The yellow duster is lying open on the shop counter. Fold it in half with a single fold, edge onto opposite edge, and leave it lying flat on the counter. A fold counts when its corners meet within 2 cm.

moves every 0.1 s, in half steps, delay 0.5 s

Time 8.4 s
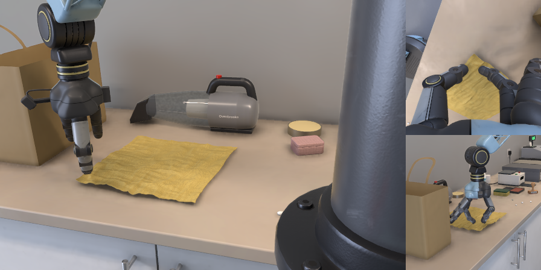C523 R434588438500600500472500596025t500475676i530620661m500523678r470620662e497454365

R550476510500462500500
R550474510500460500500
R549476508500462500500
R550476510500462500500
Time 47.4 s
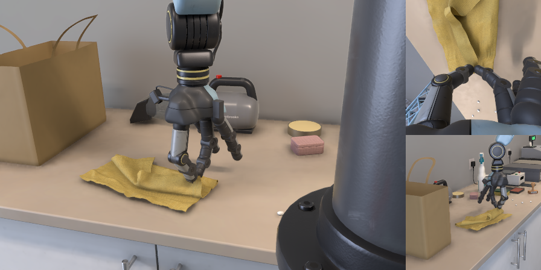C523 R492590424498600497559504580000t500490676i530611668m500511680r470610669e515427362

R496494476529466492500i500499500r500496502
R496498476529466492500i500498500r500496502
R496500474530466494500i500498501m500474487r500496502
R498502475530464494500i500497501
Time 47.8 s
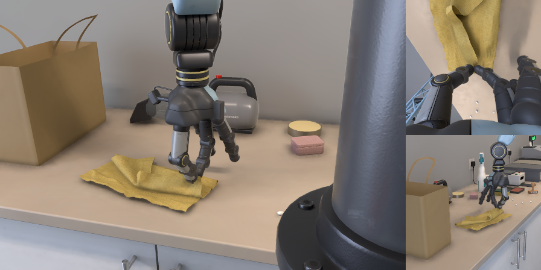C523 R492589424499600502554499584000t500490676i530600674m500511680r470604672e514425360

R499504477530466494500r500497501
R496506476529466492500
R496506476529466492500
R497508473530466494500r500498500
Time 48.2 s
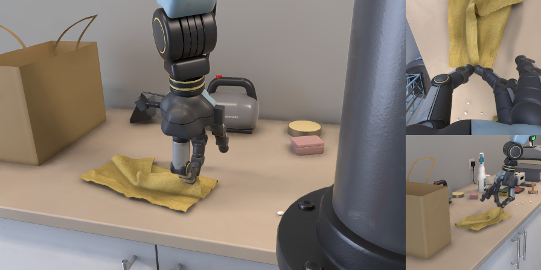C523 R491588419500598521533480592000t500490676i530598675m500511680r470600674e508420350

R500512474530466494500
R498516475530466494500
R498514479524474495500
R499508487514486497500
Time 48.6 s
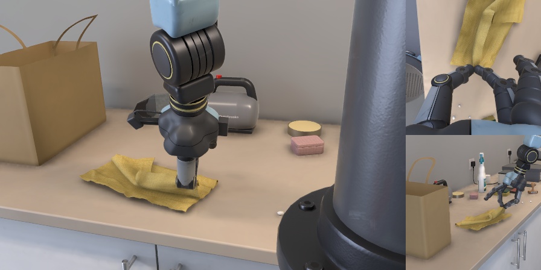C523 R490589415496591540509460591000t500490676i530595676m500511680r470596676e499420340

hold
hold
hold
R500500500
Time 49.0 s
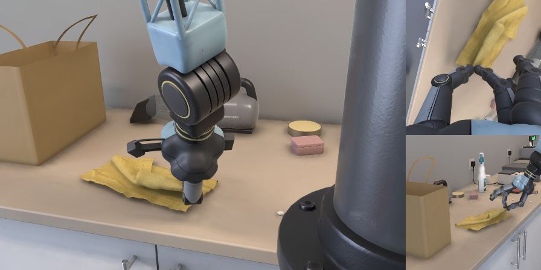C523 R489591410488582556486443581000t500490676i530595676m500511680r470594676e486426330

hold
hold
R500506500508500503500
R500510500518500506500
R500514500522500506500
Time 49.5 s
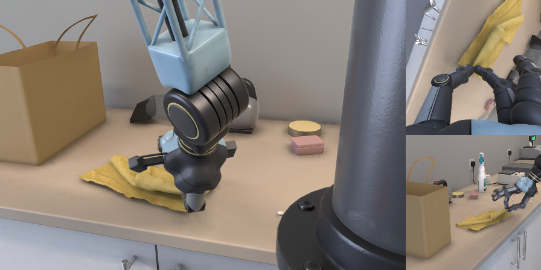C523 R488592408485579560480438576000t500490676i530595676m500511680r470594676e482430327

R498510501521500504500
R501506502514500503500
R500502500507500501500
hold
hold
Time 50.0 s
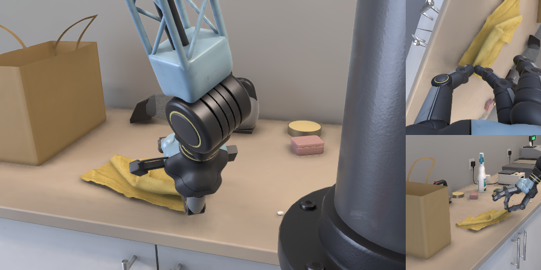C523 R488592408484577562481436574000t500490676i530595676m500511680r470594676e479434325

hold
R501498502t500514493i500503499m500477488r500504499
R501496502t500505496i500514493m500488493r500515493
R501494502t500494499i500521487m500501498r500524487
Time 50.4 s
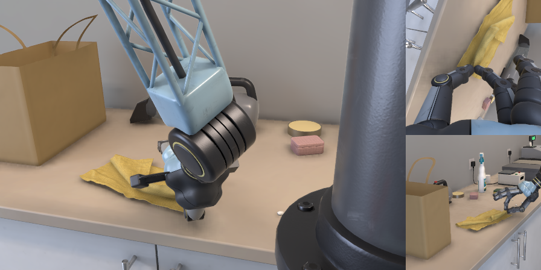C523 R488594409482568571483427566000t500490676i530595676m500511680r470594676e473441322

R500494500t500491500i500524484m500506499
R501494497t500490500i500517487m500508499r500515489
R501494493t500493500i500512491m500507500r500506495
R502490490t500497500m500503500r500505496
R502486490498502501500r500505496
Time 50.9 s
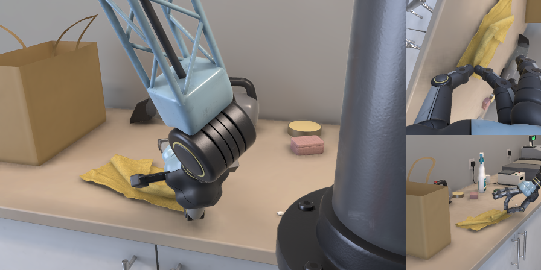C523 R488594409482568571483427566000t500489676i530602673m500511679r470603673e473441322

R500478496483508501500r500505496e530448499
R499470503467516499500t500501500e564412519
R498470510456522499500e592400544
R500482511452524500500
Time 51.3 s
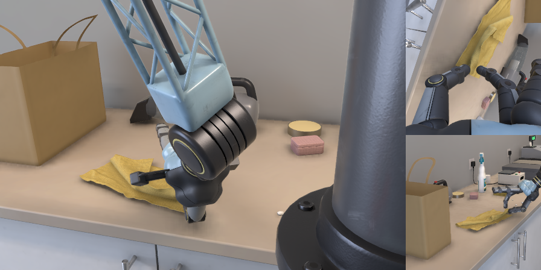C523 R488592408482568571483427566014t500480676i530624657m500517678r470620662e473440321

R498492516454522499500
R499494520459520500500
R501496523461520499500
R503498529459520500500e584490589
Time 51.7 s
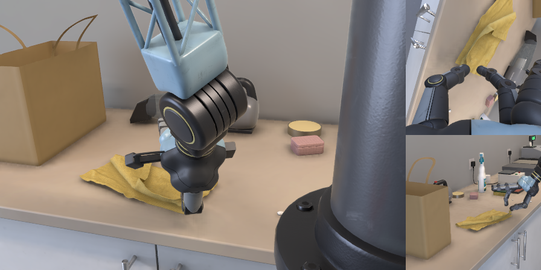C523 R488588408487577562488437577014t500480676i530625657m500517678r470624658e479431321

R502500536456522499500e576506590
R502500542455522501500e567522589
R504502546455520501500e557536585
R504500535467516503500e542532565
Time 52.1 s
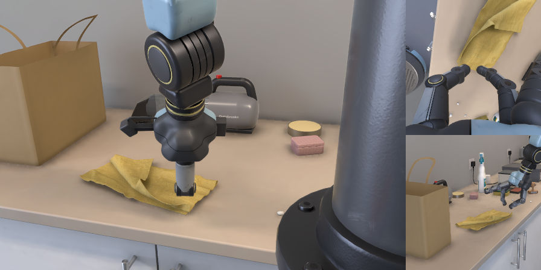C523 R488587410496592539501461592013t500481676i530625657m500517678r470625657e497418335

R501500519
hold
R498500496498500501500
hold
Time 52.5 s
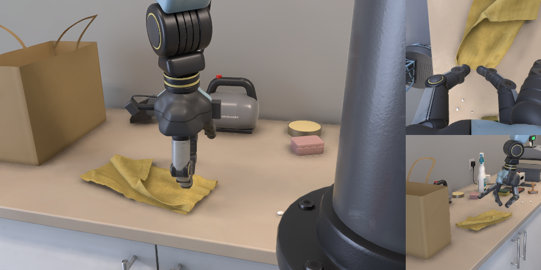C523 R489586417500599511515489598013t500481676i530625657m500517678r470625657e511418351

R501502502500500500500
R501500497500502500500t500501500m500499500
R503506481496508502500t500504500m500496500
R505514470492514501500
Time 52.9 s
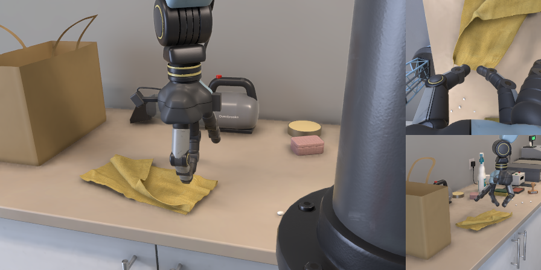C523 R489586420500600500520500598013t500481676i530625657m500517678r470625657e516423359

R504522468490518502500t500504500m500496500
R503524477492518501500t500504500m500496500
R504524488494512502500t500504500m500496500
R502522495t500504500m500496500
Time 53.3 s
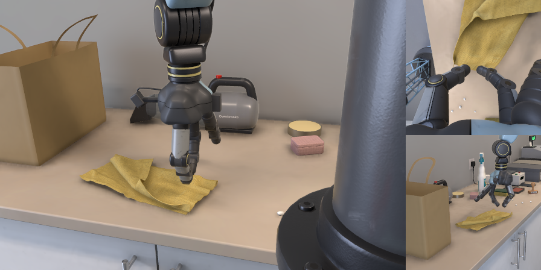C523 R489587420500600500521501598013t500481676i530625657m500517678r470625657e516423359

R499520498t500504500m500496500
R497520499t500501500i500499500m500499500
R500520500t500504498i500498502m500493497r500497502
R503518501t500509496i500495504m500485493r500493506
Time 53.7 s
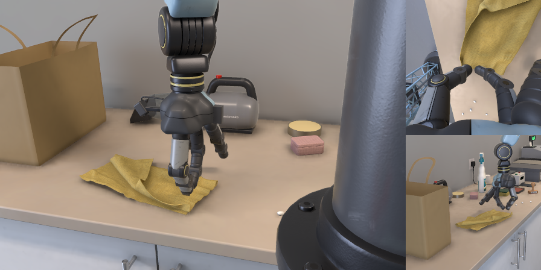C523 R490591414498600494533506594003t500486676i530625657m500512678r470625657e516424361

R502510499t500514493i500493506m500478489r500493506
Rt500508497i500493506m500488495r500492506
Rt500512495i500492506m500481491r500492506
Rt500513494i500492506m500480490r500492506
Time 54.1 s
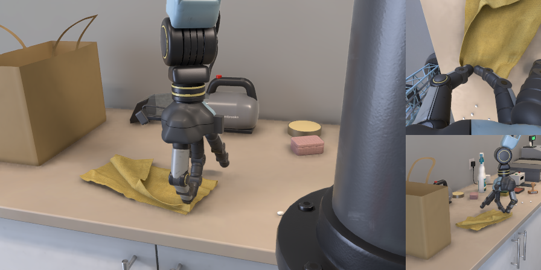C523 R490595414498600493533507594000t500489676i530624658m500510678r470625657e516427363

Ri500492505r500492505
Rt500509495i500497502m500485492r500496502
R500500496502500499500t500496499i500506496m500500497r500506496
R500500494504500498500t500483501i500513490m500516501r500514490
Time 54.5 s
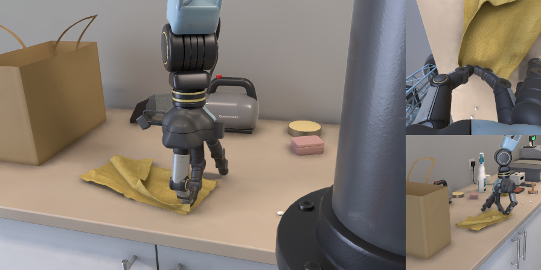C523 R490597414498600493533507594000t500490675i530618663m500508677r470616664e516429364

R497500493504500498500t500480501i500513490m500521501r500514489
R495498493504500498500i500506495r500510492
R497500493504502498500i500505496m500512501
R499500492504500498500i500504496m500508501
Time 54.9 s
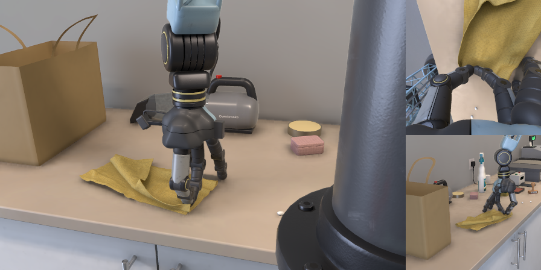C523 R490597414498600493533507594000t500490675i530610668m500508677r470608669e516429364

R499500492504500498500i500502498m500506501
R500500494i500503497m500505501
R500502494502500499500
R500502494m500502501
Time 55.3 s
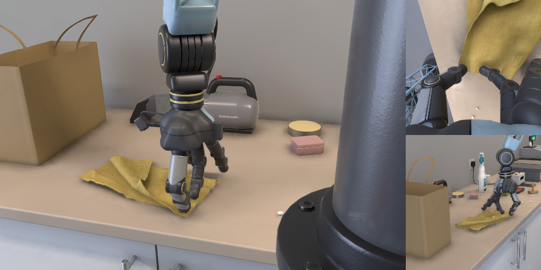C523 R489597413499600496533505594026t500474676i530621660m500523677r470622659e514428363

R497500493t500503499i500502498m500496499r500499501
Rt500506498i500499501m500489497r500496503
R498502496t500510497i500495504m500483495r500492507
R501488497t500509498i500492506m500486496r500492506
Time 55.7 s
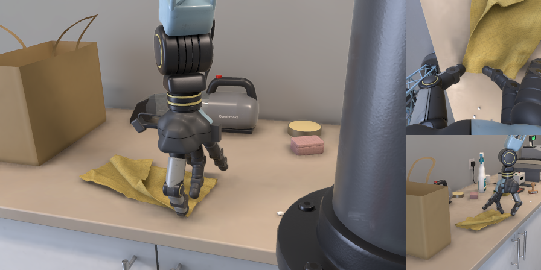C523 R489597411499600498534502594038t500470676i530622660m500531678r470625657e512427360

R501468497t500506499i500491507m500494499r500492506
R506450498t500492502i500508493m500511504r500506495
R511446495
R513460495i500509493
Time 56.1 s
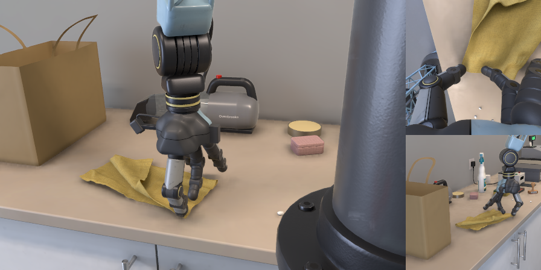C523 R488597410500600498533502594029t500473675i530621661m500525676r470623659e511427359

R507480497i500504496
hold
Ri500501499
Ri500505496
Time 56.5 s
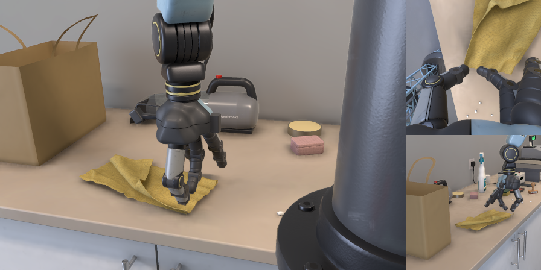C523 R489591410500600499533502594022t500476674i530618663m500521676r470619662e513423357

R496496506500504500500t500501500i500504496m500498500
R484488528500520500500t500499500m500499500
R469480556500538500500t500503499i500499501m500493498r500499501
R459476580500554500500t500501500i500501500m500499500r500500499
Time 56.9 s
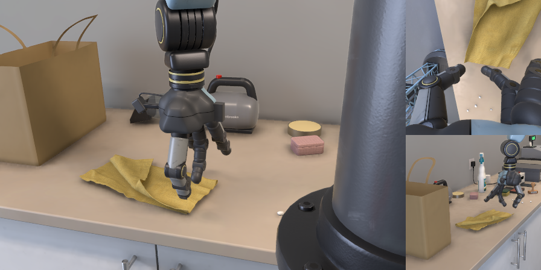C523 R490587409500600498533502594035t500470675i530621660m500528678r470624657e515419355

R453478591502560499500
R450484594502564499500t500504499i500498501m500494498r500499501
R448492595502564499500t500500501i500500499m500500501r500503497
R451500596502564499500m500500501
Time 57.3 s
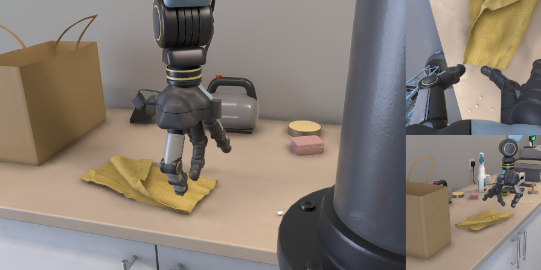C523 R488585413499600498541502591034t500470675i530624657m500527678r470624657e514420355

R451504596502564499500t500504499i500502498m500493498r500502498
R451510592502562499500t500501500i500505495m500501500r500504497
R453514586503558501500t500502500i500505496r500505496
R464516571503548501500t500500501
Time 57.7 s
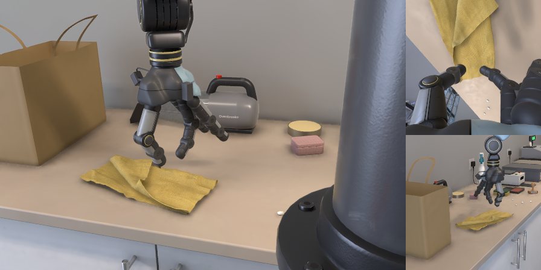C523 R479581430500600499575501566028t500472675i530622660m500523677r470621661e506427355

R476514551503534501500r500501498
R489506526503518501500i500504496
Rr500502498
R500498500r500505496
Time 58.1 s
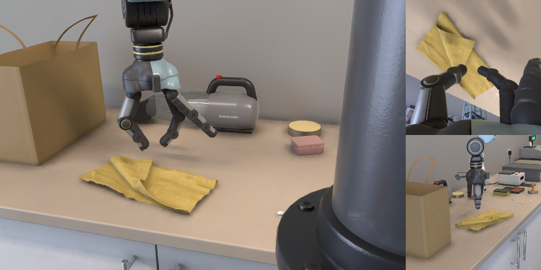C523 R469582449501600499596500527024t500473675i530619662m500521677r470622659e498443360

Ri500504496r500505496
hold
R502500499500484500500
R504502498498458501500
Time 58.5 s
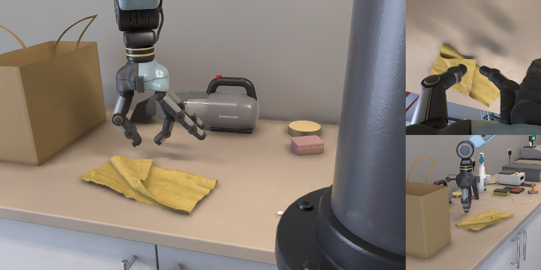C523 R464585458500600499600500507028t500473676i530622659m500524678r470620661e495456364

R504506500499438503500
R504508500499432503500
R504510498499432503500e519498514
R501510497499434503500
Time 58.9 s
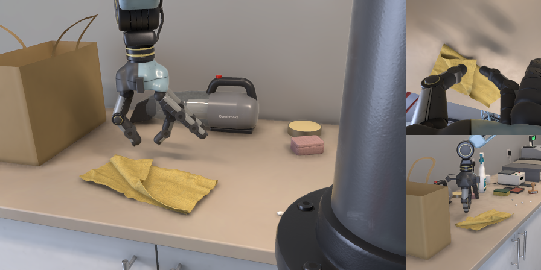C523 R464585458500600500600500507028t500473676i530622660m500524678r470624657e495455364

R501520497499446503500
R502532499499466503500
R501540497500482500500
R500534500
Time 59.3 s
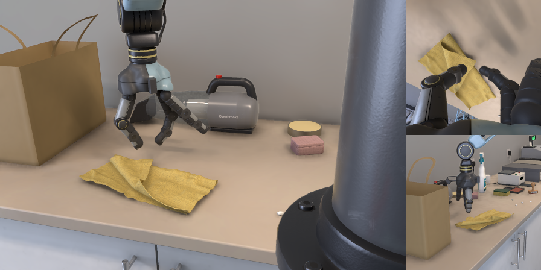C523 R465586458499600499588501547028t500473676i530622660m500524678r470624658e499454367

R498526501
R502522499
R502516499
hold
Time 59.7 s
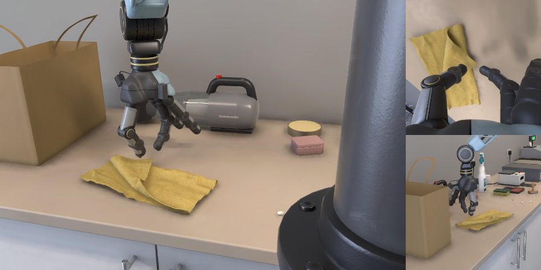C523 R465591458498600498568503573028t500473676i530622660m500524678r470624658e502456370

R500500500
hold
hold
hold
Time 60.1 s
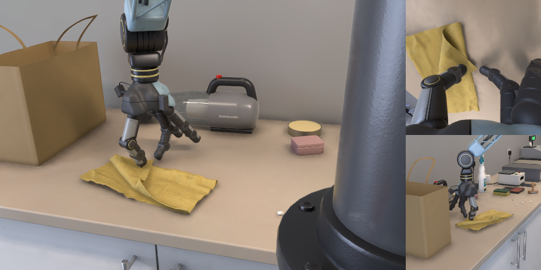C523 R465597458499600498567502574028t500473676i530622660m500524678r470624658e501460372

R499500498497500503500t500502500i500503497m500499500r500501499
R498502496495500504500t500505500m500496500
R498500494t500505500
R495500493t500505500m500496500
R493500494502500499500t500505500m500496500
R496500495504500498500t500505500m500496500
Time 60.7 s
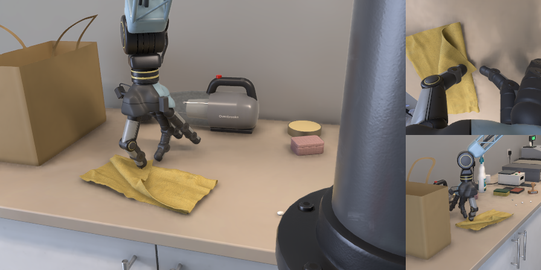C523 R465597458499600498567502574028t500473676i530622660m500524678r470624658e501461372

R495498493507500495500t500505500m500496500
R495498493508500492500t500505500m500496500
R493498494510500492500t500505500m500496500
R495498493510500492500t500505500m500496500
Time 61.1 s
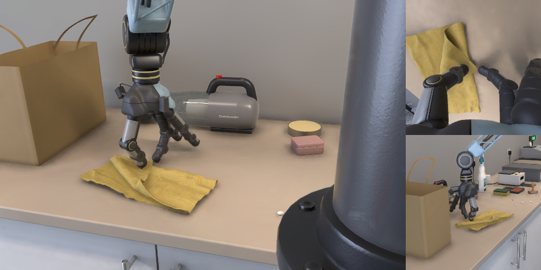C523 R464597457497600496567505574020t500478676i530621660m500521678r470623659e502461373

R498496494t500504500m500496500
R497494497503500497500t500505500m500496500
R497484499t500505500m500496500
R492474497m500495500
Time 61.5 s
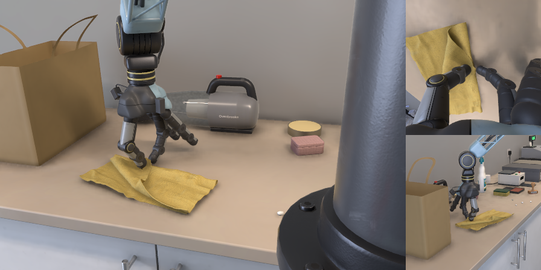C523 R463597456499600500567501574010t500483676i530621660m500516678r470623659e499460370

R486464493t500505500m500494500
R484464492t500504499m500496499
R487476495t500508497i500503498m500489495r500501499
R495490498t500514494i500499501m500480491r500497502
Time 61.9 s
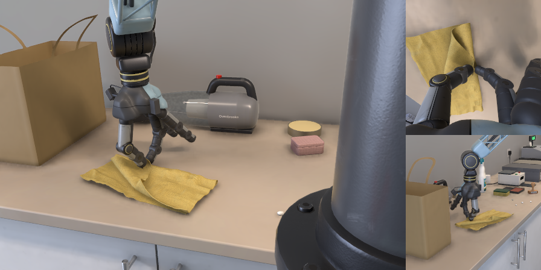C523 R462596455503600504567495574001t500488676i530621660m500512678r470623659e496459366

Rt500518491i500494504m500474487r500493506
Ri500492506r500491507
Rt500517492i500492506r500493505
R493492494506506498500i500492505r500494504
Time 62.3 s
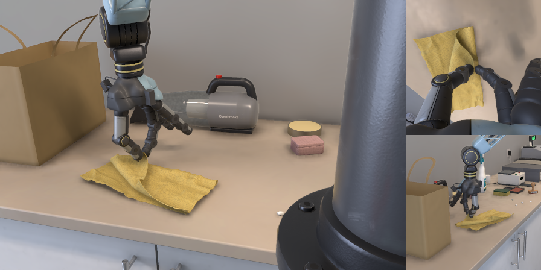C523 R460590454503600504567495574000t500489677i530621660m500512680r470623659e495455364

R477482486515518494500i500492505r500494504
R460474476523528488500i500492505r500494504
R448476468529532486500i500492505r500494504
R441484468533534484500i500492505
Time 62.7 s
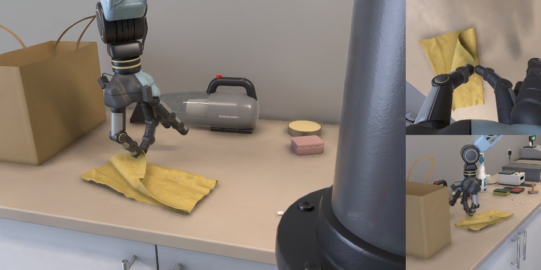C523 R459589454504600504567495574000t500490677i530618663m500512679r470616664e495455364

R439494467533536484500i500492504r500498501
R436506466531534485500i500494503
R436520466529532486500i500496502
R441528468525526487500i500496502r500499501
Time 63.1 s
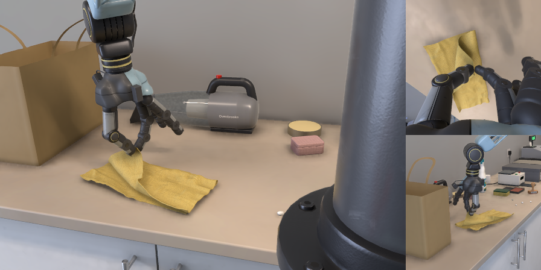C523 R455586452508599511574486566000t500490677i530608669m500513679r470608670e488453356

R450530473520520490500r500498501
R465520482514514492500r500499501
R484510492r500502499
Rr500501499
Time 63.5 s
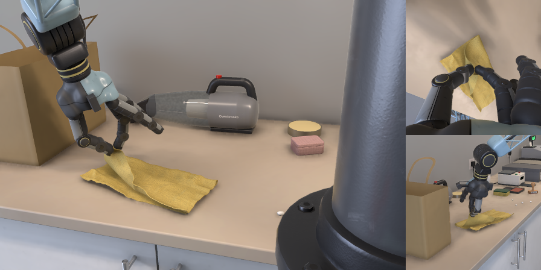C523 R444585446522593528585467542000t500490677i530598675m500513679r470603673e471461336

Rr500504497
hold
Rr500499500
Rr500496502
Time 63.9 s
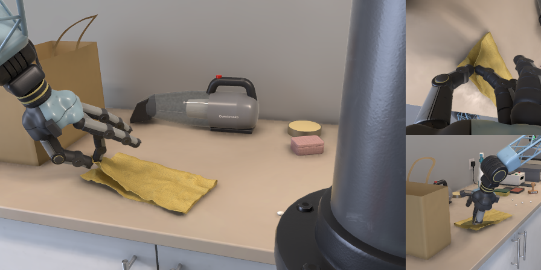C523 R434590441534587536587456523000t500490677i530595676m500513679r470602674e462477326

Rr500495503
R503500503r500495503
Rr500496502
Rr500498501
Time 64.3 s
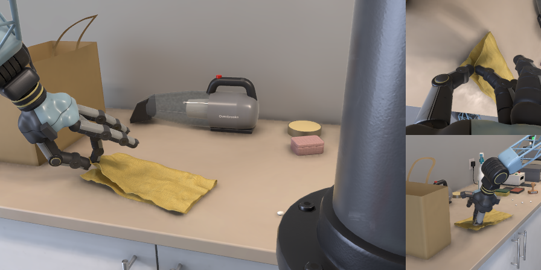C523 R433590440535586537587456522000t500490677i530595676m500513679r470606671e462478326

Rr500499500
Rr500499500
Rr500498500
R499500498r500497501
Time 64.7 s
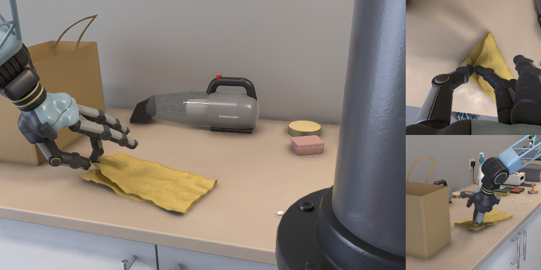C523 R433590440535586537587456522000t500490677i530595676m500513679r470602673e462478326

R492510497502500490500r500497501
R486520493505500481500
R484526493505500481500
R488520496504500488500
R497510499
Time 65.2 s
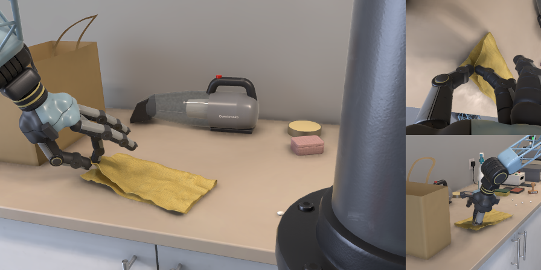C523 R434590441535586537587456522000t500490677i530595676m500513679r470597675e462478326

hold
hold
hold
hold
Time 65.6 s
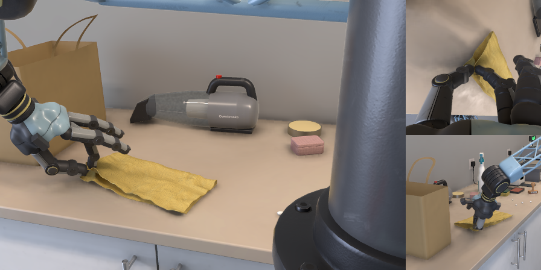C523 R431594440543581539582447521000t500490677i530595676m500513679r470595676e461487326

hold
hold
R499500498
hold
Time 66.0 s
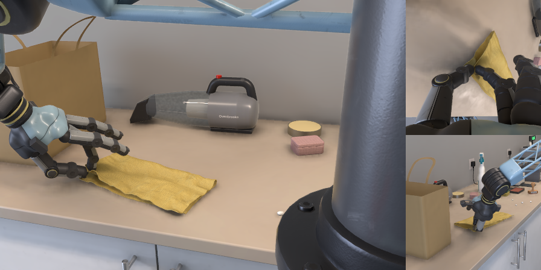C523 R431595440544581539581445520000t500490677i530595676m500513679r470595676e461490326

R499498498
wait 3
Rt500514493i500503498m500476489r500502499
Rt500505496i500514492m500487493r500513493
R503498501t500494499i500522487m500500498r500526484
Rt500491500i500521487m500505499r500522487
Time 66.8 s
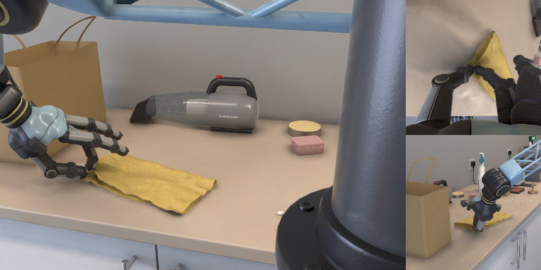C523 R431595439544581539581446520000t500490677i530595676m500513679r470595676e461490326

Rt500490500i500516489r500515489
Ri500511491m500505500r500509493
Rt500497500m500502500
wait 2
R502496499
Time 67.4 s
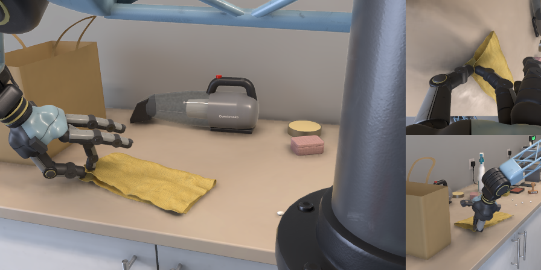C523 R431594440544581539581446520003t500487676i530614666m500513678r470616664e461490326

R499496498
R495494498
R492494497
R490490498
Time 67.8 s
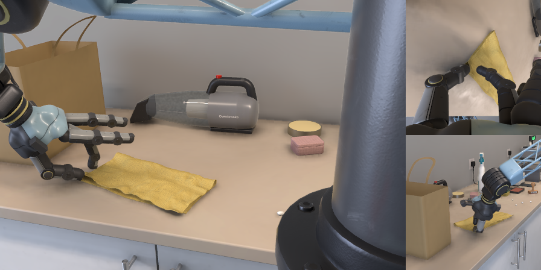C523 R431594440544581539581446520014t500480676i530624657m500517678r470623659e461490326

R493480499494500507500
R498466501484502519500
R509462505474506532500
R516472507469508539500
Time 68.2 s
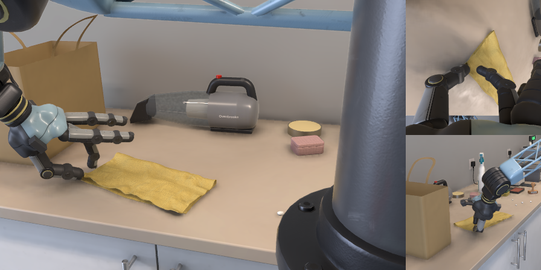C523 R430594439544581539581446520014t500480676i530625657m500517678r470623658e461490326

R524484510467508540500e557412574
R532492515467506540500e566422581
R541494516469506539500e571432583
R545496516471506536500
